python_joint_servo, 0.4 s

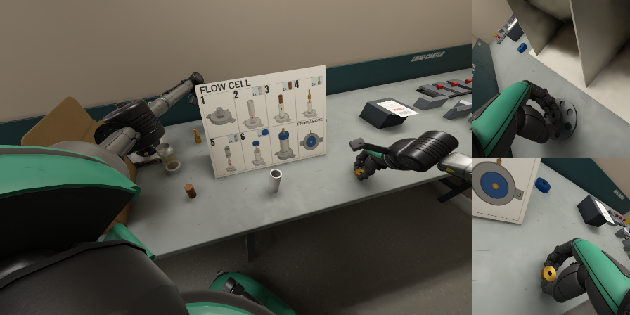R joints 88 38 -94 93 -129 58 -123, 597 -96 865, 0 -1 -100, 99 17 0, 22, tips 15 28 124, 24 65 125, 6 65 125, -10 40 60, -21 40 54. L joints 77 48 -61 35 109 -80 -83, 596 438 872, 1 -1 -100, -46 89 -1, 17, tips 15 -30 124, 24 -63 125, 6 -62 125, -10 -40 61, -21 -40 55. Torso joints 241. Base. Head 33 40. Camera 126 46 1294, 55 42 -72, 54 -84 -7
right.servo_j([1.530, 0.668, -1.632, 1.629, -2.257, 1.009, -2.141])
right.gripper.move(0.022)
right.move_thumb(0.015, 0.028, 0.124)
right.move_index(0.024, 0.065, 0.125)
right.move_middle(0.006, 0.065, 0.125)
right.move_ring(-0.010, 0.040, 0.060)
right.move_little(-0.021, 0.040, 0.054)
left.servo_j([1.339, 0.839, -1.062, 0.606, 1.899, -1.395, -1.454])
left.gripper.move(0.017)
left.move_thumb(0.015, -0.030, 0.124)
left.move_index(0.024, -0.063, 0.125)
left.move_middle(0.006, -0.062, 0.125)
left.move_ring(-0.010, -0.040, 0.061)
left.move_little(-0.021, -0.040, 0.055)
torso.move(0.241)
base.move(0.000, 0.000, 0.000)
head.move(0.576, 0.698)

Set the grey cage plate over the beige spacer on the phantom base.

right.servo_j([1.564, 0.678, -1.614, 1.651, -2.219, 1.044, -2.159])
right.gripper.move(0.007)
right.move_thumb(0.016, 0.044, 0.119)
right.move_index(0.023, 0.057, 0.123)
right.move_middle(0.005, 0.058, 0.122)
right.move_ring(-0.010, 0.041, 0.057)
right.move_little(-0.021, 0.041, 0.051)
left.servo_j([1.391, 0.868, -1.126, 0.635, 1.949, -1.412, -1.438])
left.gripper.move(0.002)
left.move_thumb(0.017, -0.046, 0.120)
left.move_index(0.023, -0.054, 0.122)
left.move_middle(0.006, -0.054, 0.122)
left.move_ring(-0.010, -0.041, 0.057)
left.move_little(-0.021, -0.040, 0.052)
